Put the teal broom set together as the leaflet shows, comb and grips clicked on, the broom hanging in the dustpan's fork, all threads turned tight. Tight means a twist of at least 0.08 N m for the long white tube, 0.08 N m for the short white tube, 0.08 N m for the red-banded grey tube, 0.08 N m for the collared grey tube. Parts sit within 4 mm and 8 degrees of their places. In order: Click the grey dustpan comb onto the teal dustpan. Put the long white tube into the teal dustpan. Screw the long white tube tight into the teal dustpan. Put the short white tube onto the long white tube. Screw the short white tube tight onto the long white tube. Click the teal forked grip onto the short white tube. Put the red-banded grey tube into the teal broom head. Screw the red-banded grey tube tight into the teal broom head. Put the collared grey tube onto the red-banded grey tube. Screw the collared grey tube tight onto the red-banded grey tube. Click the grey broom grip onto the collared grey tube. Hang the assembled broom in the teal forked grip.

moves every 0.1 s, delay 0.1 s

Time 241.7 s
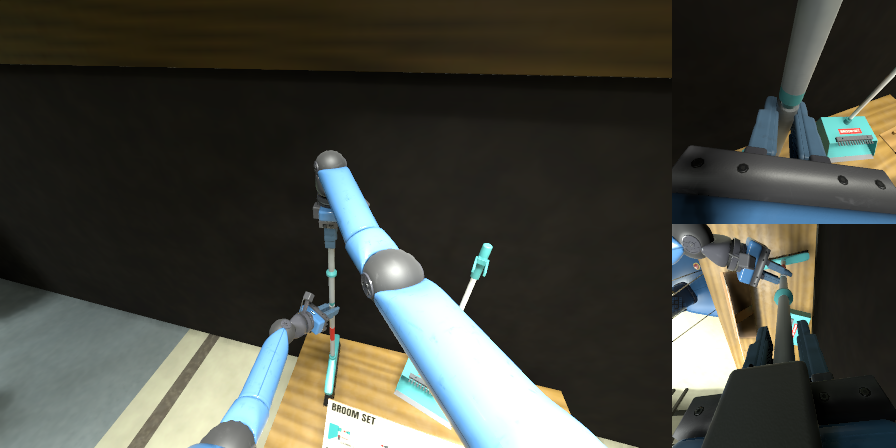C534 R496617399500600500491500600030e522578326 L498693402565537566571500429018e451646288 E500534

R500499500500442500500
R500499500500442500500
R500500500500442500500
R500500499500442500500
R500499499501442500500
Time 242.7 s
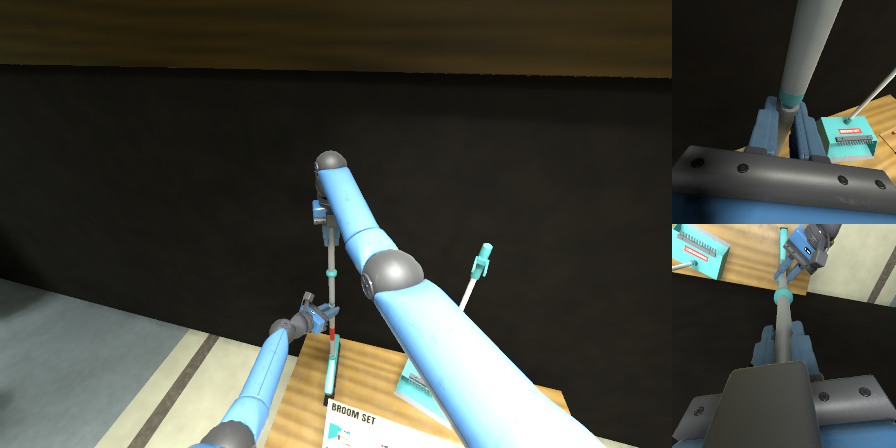C534 R496617399500600500401500489018e522577326 L498693402565537566571500429018e451646288 E500534

hold
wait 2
R500500499500525500500
R500500499500550500500
R500500499500557500500
R500500500500557500500
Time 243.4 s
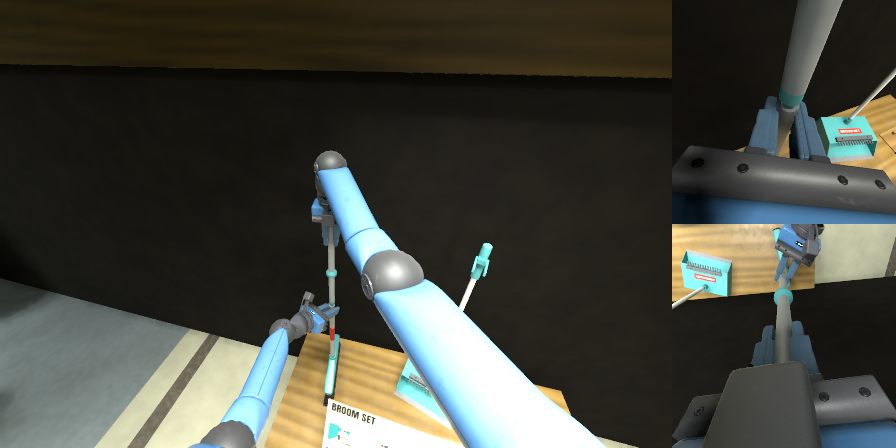C534 R496617399500600500407500537018e522578326 L498693402565537566571500429018e451646288 E500534

R500500500500558500500
R500500500500558500500
R500500500500558500500
R500500499500558500500
R500500499500558500500
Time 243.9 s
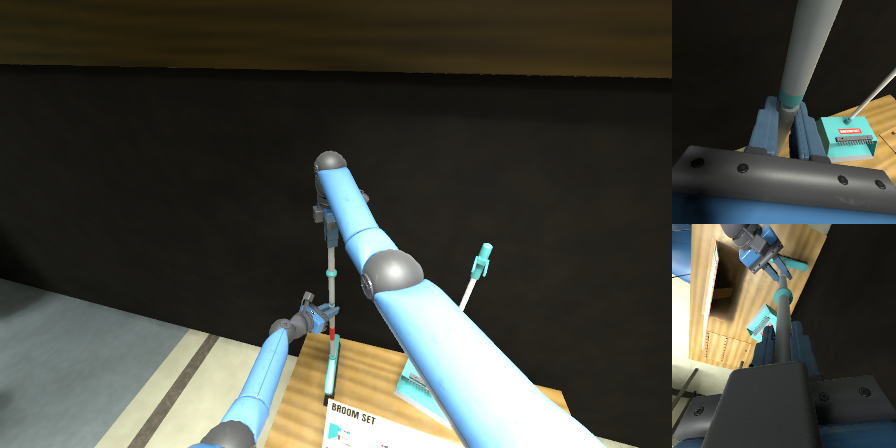C534 R496617399500600500492500600018e522577326 L498693402565537566571500429018e451646288 E500534

R500500500500558500500
R500500500500558501500
R500500500500558501500
R500500500500558500500
R499500500500558500500
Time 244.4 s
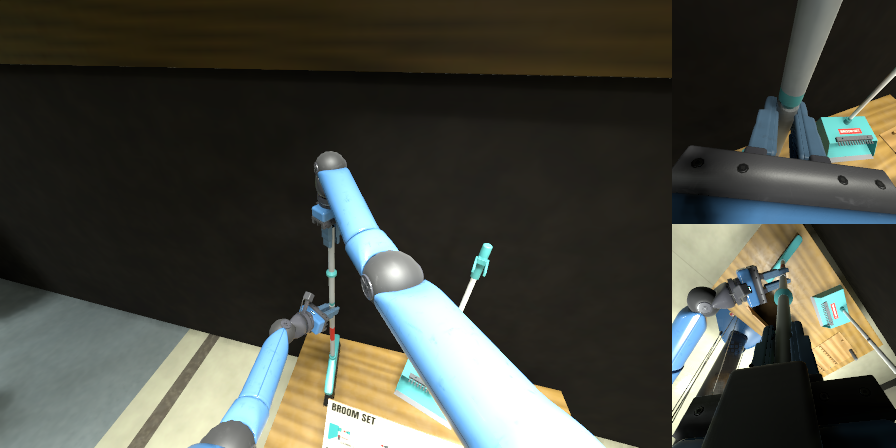C534 R496617399500600500586500551018e522577326 L498693402565537566571500429018e451646288 E500534

R500500500500558500500
R500500500500558500500
R500500500500558500500
R500500500500558500500
R500500500500558500500
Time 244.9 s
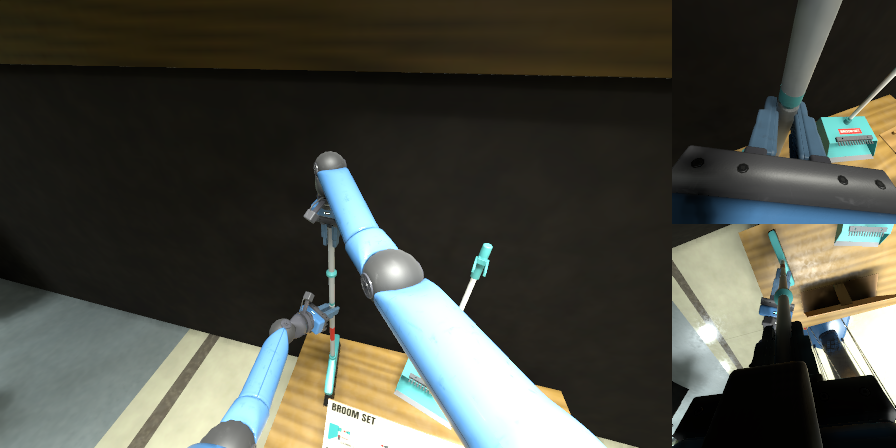C534 R496617399500600500583500445018e522577326 L498693402565537566571500429018e451646288 E500534

R500500500500558500500
R500500500500558500500
R500500499500558500500
R500500499500558500500
R500499500500558500500
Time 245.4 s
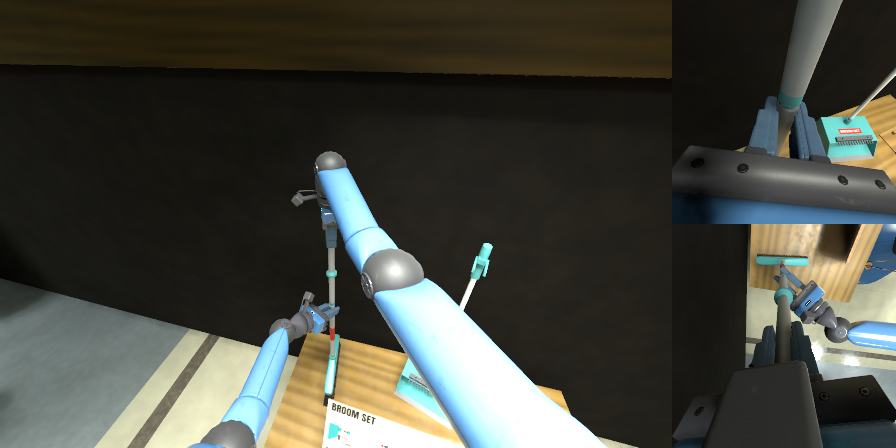C534 R496618399500600500487500401018e522577326 L498693402565537566571500429018e451646288 E500534

R500499500500558500500
R500499500500554500512
R500499499500533500500
R500499499500511500500
hold
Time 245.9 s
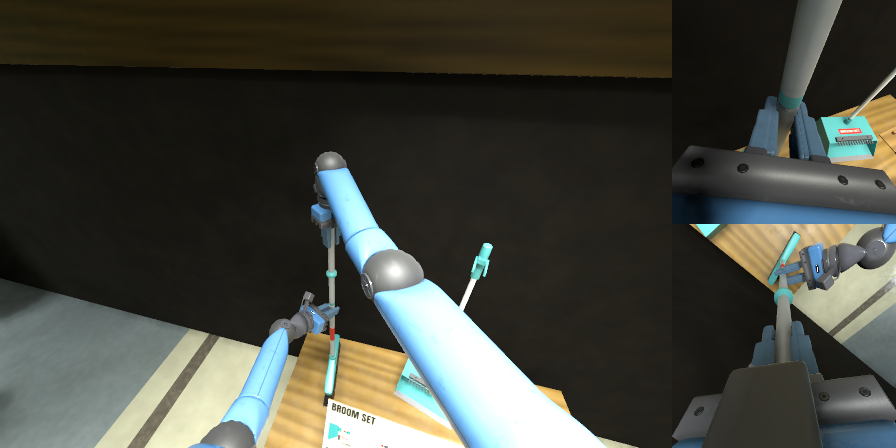C534 R496618399500600500418500443018e522577326 L498693402565537566571500429018e451646288 E500534

hold
hold
R500500500500496500500
R500500500500475500500
R500500499500453500500
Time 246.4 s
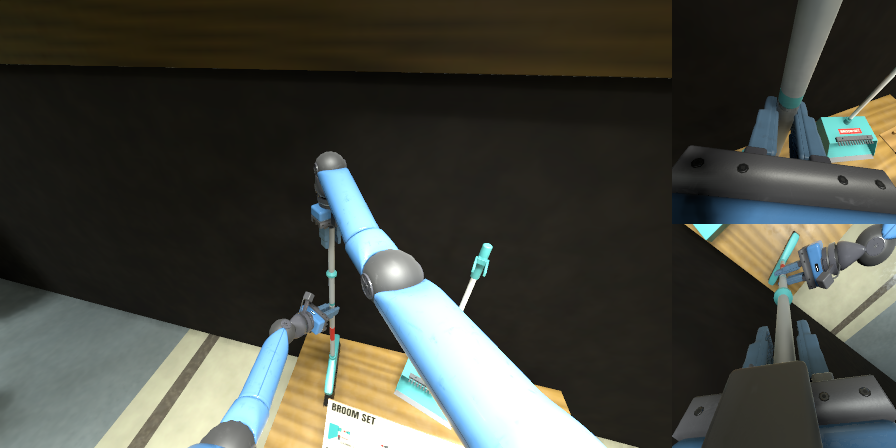C534 R495618399500600500418500443030e522577326 L498693402565537566571500429018e451646288 E500534

R500500499501444500500
R500500500501442500500
R501499500500442500500
R501499499499442500500
R500500499500442500500
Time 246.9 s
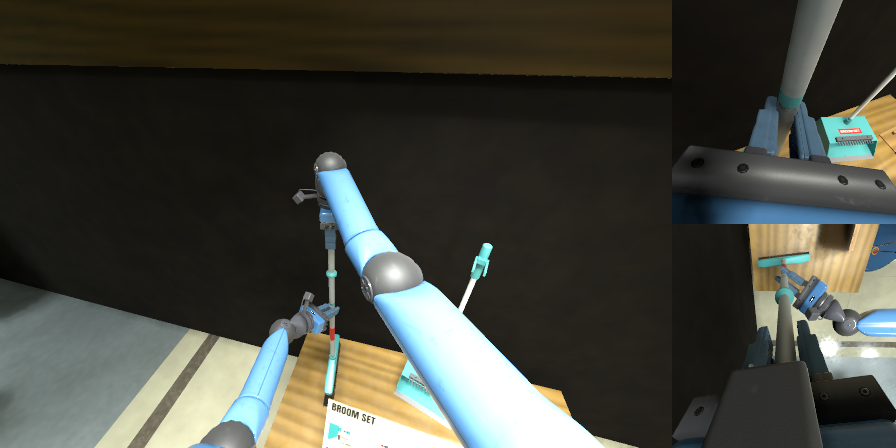C534 R496618399500600500506500400030e522578326 L498693402565537566571500429018e451646288 E500534

R500500500500442500500
R500500500500442500500
R500499500500442500500
R500500499500442500500
R500499499500442500500
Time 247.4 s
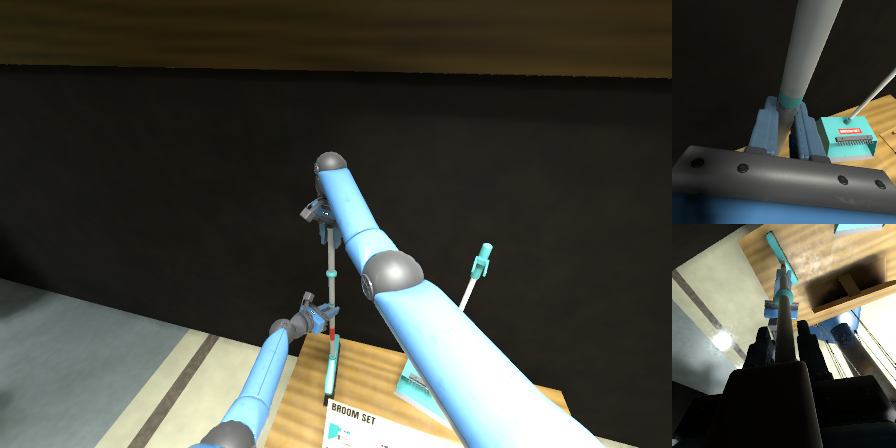C534 R496618399500600500592500461030e522577326 L498693402565537566571500429018e451646288 E500534

R500499500500442500500
R500499500501442500500
R500500499501442500500
R500500499500442500500
R500500500500442500500
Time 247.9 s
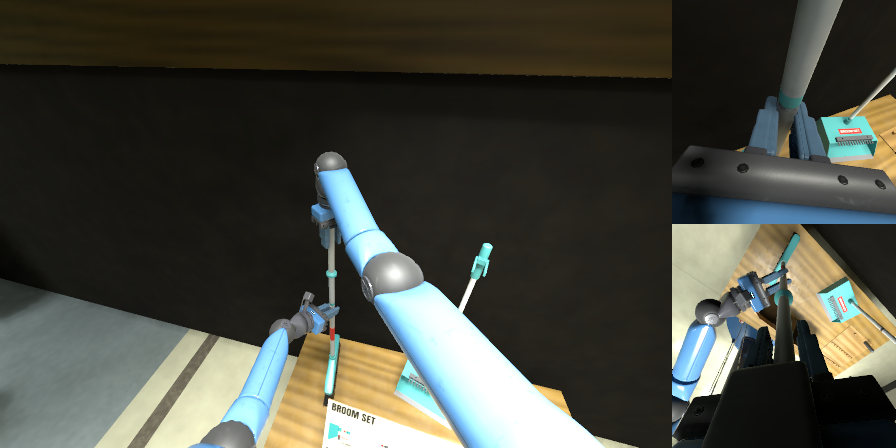C534 R496618399500600500567500574030e522578326 L498693402565537566571500429018e451646288 E500534

R500500500500443500500
R500500500500443499500
R500499500501442500500
R500499499501442500500
R500500499500442500500
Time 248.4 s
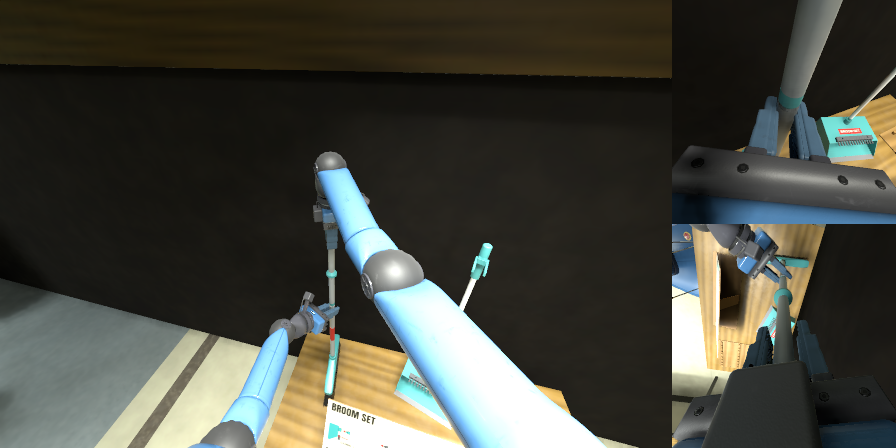C534 R496618399500600500474500597030e522578326 L498693402565537566571500429018e451646288 E500534

R500500500500442500500
R500499500500442500500
R500499500500442500500
R500499500501446500470
R500500500501467500500
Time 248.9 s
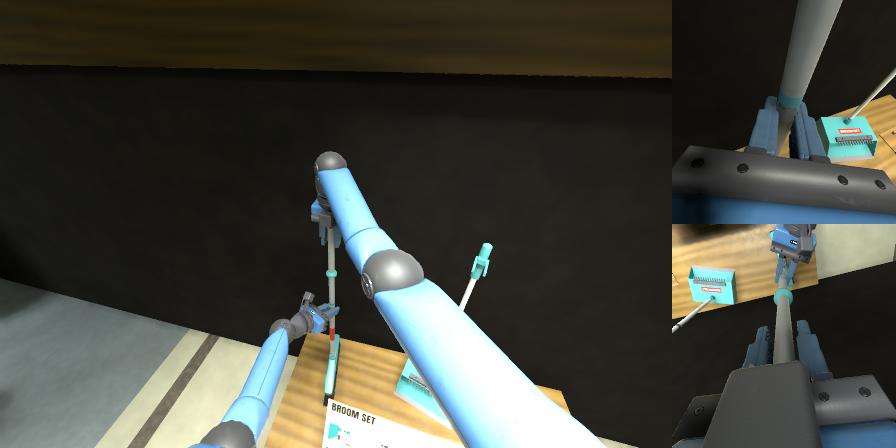C534 R496617399500600500400500509030e522578326 L498693402565537566571500429018e451646288 E500534

R500500499500489500500
hold
hold
hold
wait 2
R500500500500525500500
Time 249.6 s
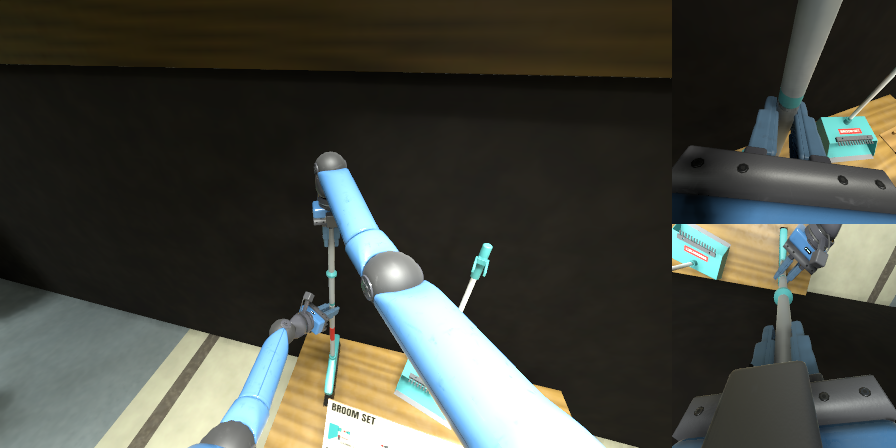C534 R496618399500600500401500489018e522578326 L498693402565537566571500429018e451646288 E500534

R500500500500550500500
R500500500500557500500
R500500499500557500500
R500500499500558500500
R500500500500558500500
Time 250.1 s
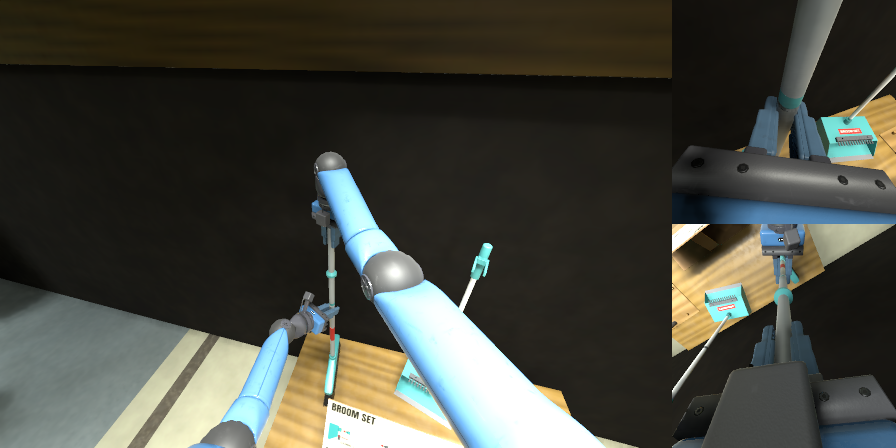C534 R496618399500600500432500573018e522578326 L498693402565537566571500429018e451646288 E500534

R500500500500558500500
R500500500500558501500
R500500500500558501500
R500500500500558500500
R499500500500558500500
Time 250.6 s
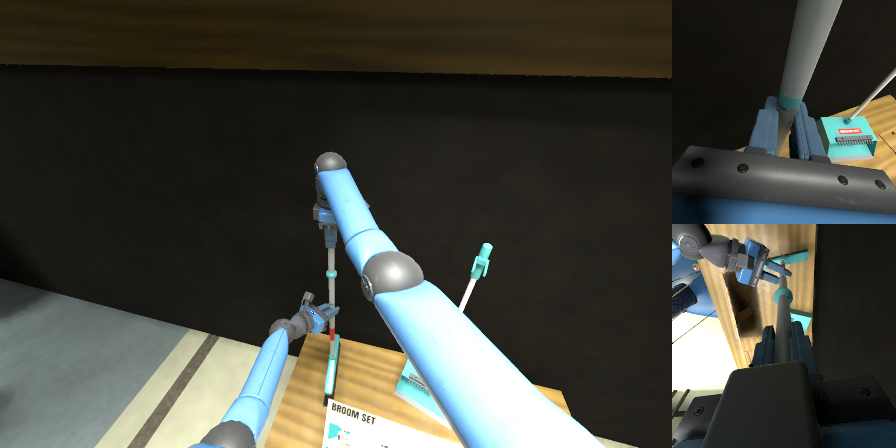C534 R496618399500600500536500593018e522578326 L498693402565537566571500429018e451646288 E500534

R500500500500558501500
R500500500500558501500
R500500500500558500500
R500500500500558500500
R500500500500558500500
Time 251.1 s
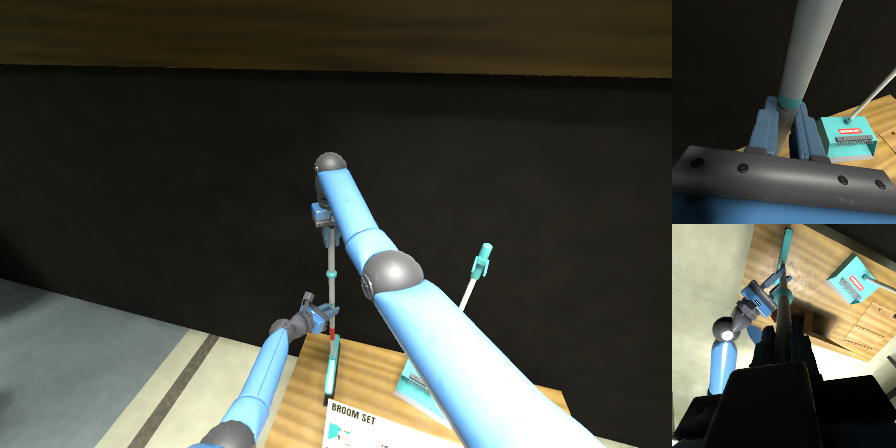C534 R496618399500600500600500508018e522577326 L498693402565537566571500429018e451646288 E500534

R500500500500558500500
R500500500501558500500
R500500500501558500500
R500500500500557500500
R500500500500558500500
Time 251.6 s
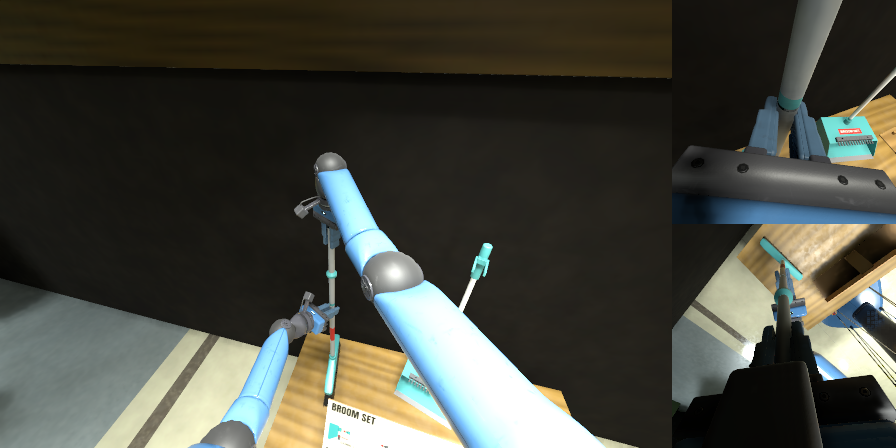C534 R496618399500600500551500414018e522578326 L498693402565537566571500429018e451646288 E500534

R500500500500558500500
R500500500500558500500
R500500500500558500500
R500500500500558500500
R500500500500554500512
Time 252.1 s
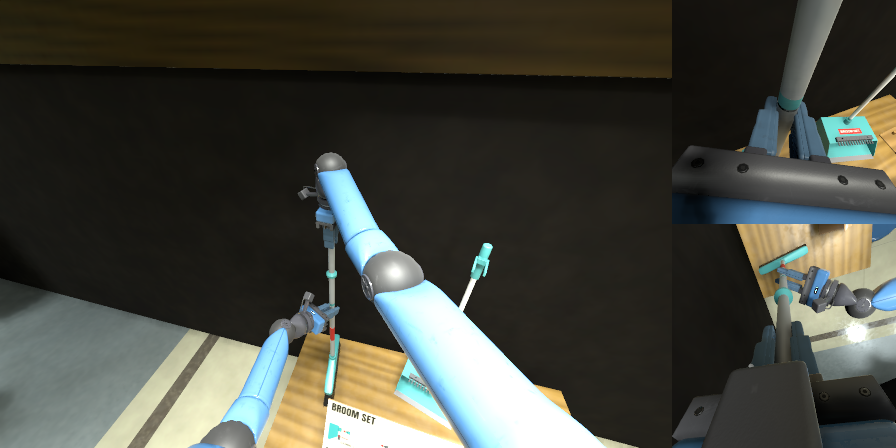C534 R496618399500600500446500416018e522578326 L498693402565537566571500429018e451646288 E500534

R500500499500533500500
R500500499500511500500
hold
R500499500500496500500
R500499500500476500500
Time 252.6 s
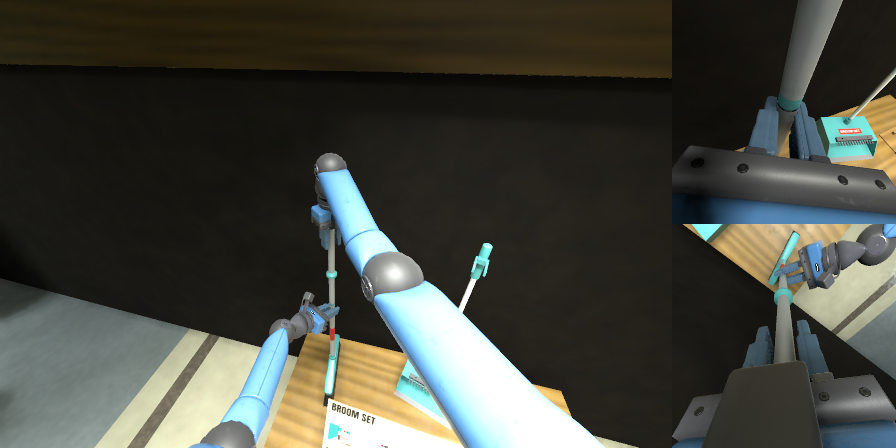C534 R496618399500600500417500444030e522578326 L498693402565537566571500429018e451646288 E500534

R500499500500455500500
R500500500500445500500
R500500499501444500500
R500499499501444500500
R500500500500444500500
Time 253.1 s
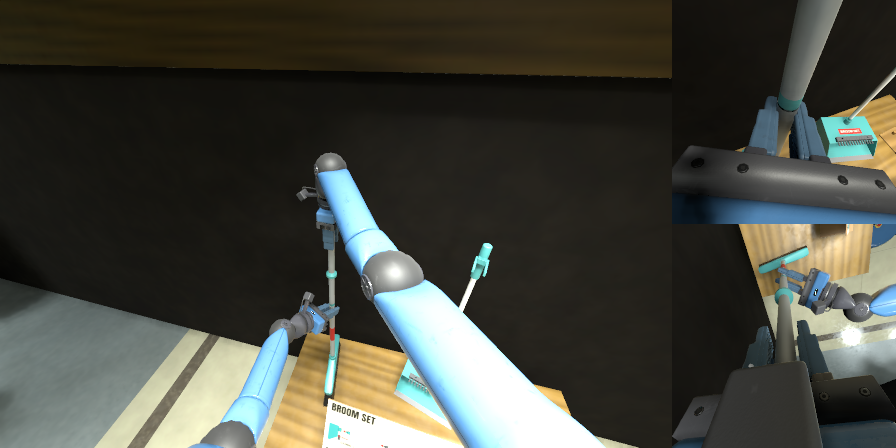C534 R496618399500600501492501400030e522579326 L498693402565537566571500429018e451646288 E500534

R500500500499444500500
R500500499500444500500
R500499499500444500500
R500500500500444500500
R500499500500444500500
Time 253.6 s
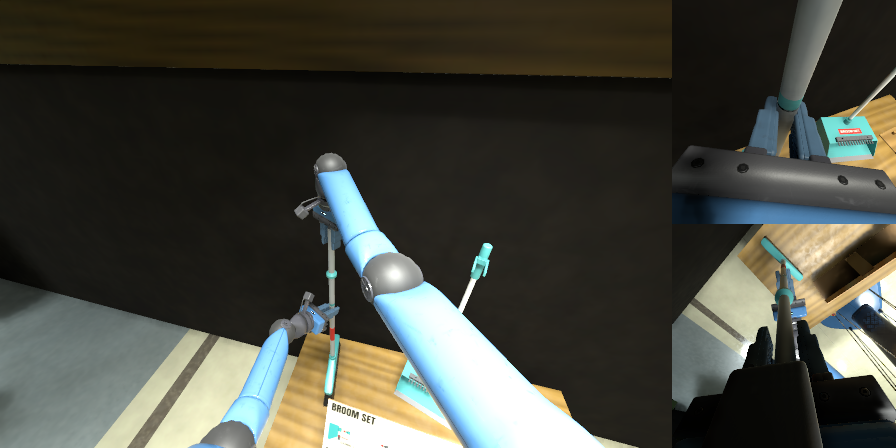C534 R495618399500600500584500446030e522578326 L498693402565537566571500429018e451646288 E500534

R501499499500444500500
R500499499500444500500
R500500500501444500500
R500500500501444500500
R500500500500444500500
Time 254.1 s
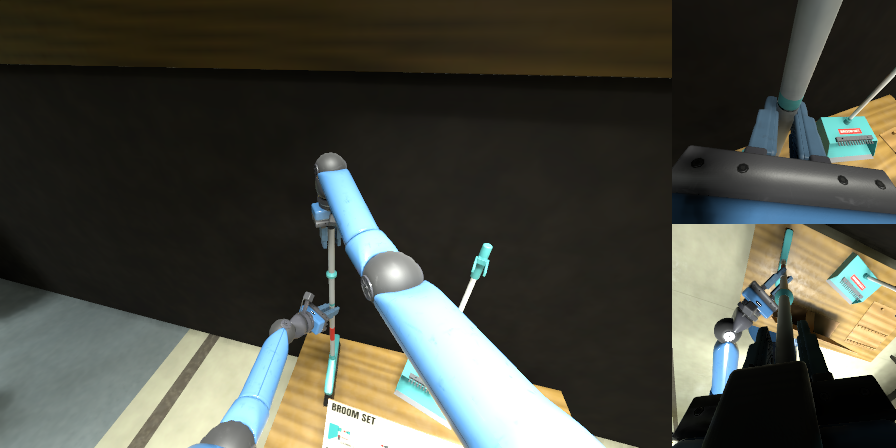C534 R496618399500600500587500549030e522579326 L498693402565537566571500429018e451646288 E500534

R500500499500444500500
R500499499500445500500
R500500500500445499500
R500499500501444500500
R500499500500444500500
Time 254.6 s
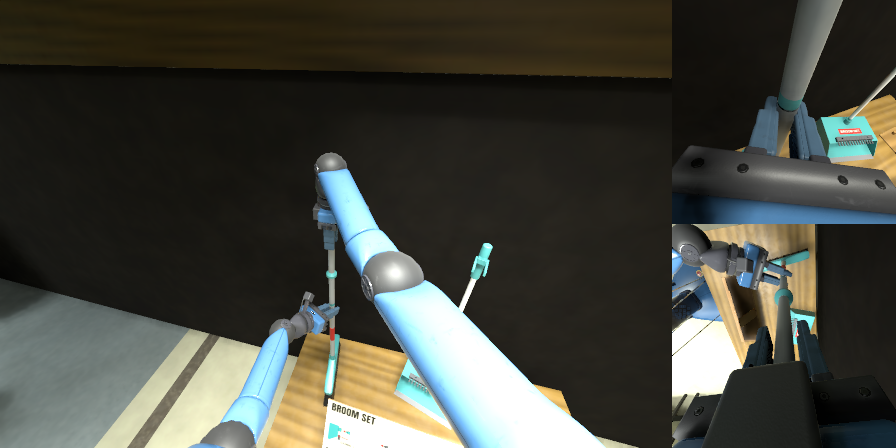C534 R496618399500600500510500599030e522578326 L498693402565537566571500429018e451646288 E500534

R501500500500444500500
R500499499501444500500
R500500499501448500470
R500500500500468500500
R500500500500489500500
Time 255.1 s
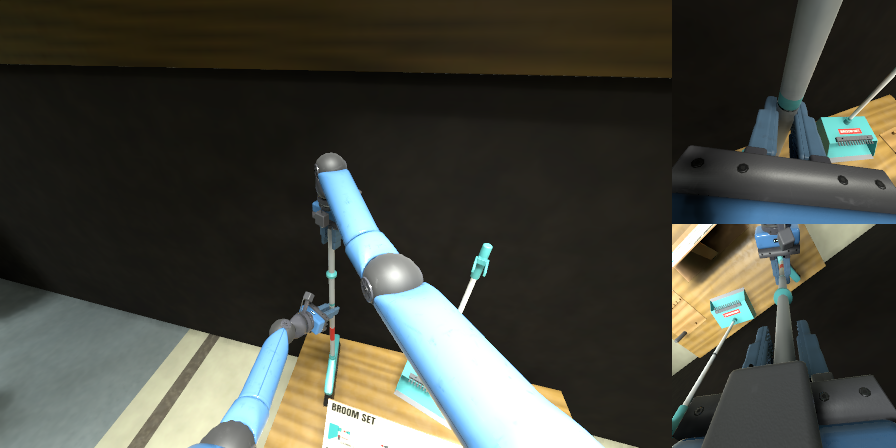C534 R496618399500600500415500553030e522578326 L498693402565537566571500429018e451646288 E500534

R500499500500498500500
hold
hold
hold
hold
R500500499500524500500
